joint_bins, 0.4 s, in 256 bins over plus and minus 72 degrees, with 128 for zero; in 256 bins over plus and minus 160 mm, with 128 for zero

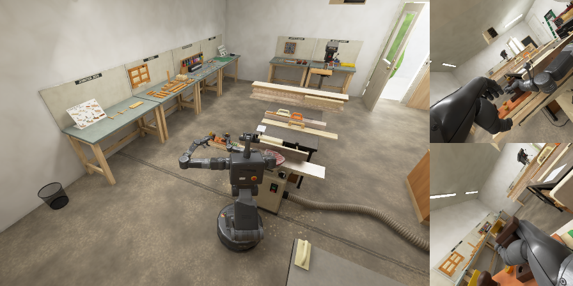R joints 70 -10 -83 48 138 54 15, 708 157 960, 72 69 9, 68 -73 9, 0, tips 13 47 120, 21 46 124, 4 46 124, -13 46 121, -27 51 108. L joints 81 88 -76 109 -32 28 118, 488 307 1012, 43 -45 -78, -55 56 -62, 57, tips 15 -11 124, 21 -83 125, 4 -83 125, -13 -84 121, -27 -85 109. Torso joints 232. Base. Camera -1249 298 2289, 80 -1 -59, -2 -100 -1

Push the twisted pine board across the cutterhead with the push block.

124 128 129 137 127 134 122 0 128 128 128 128 128 128 128 128 128 128 128 128 128 128 128 128 128 128 128 128 128 128 153 128 128 128 128 128 128 128 128 128 128 128 128 128 128 128 128 128 128 128
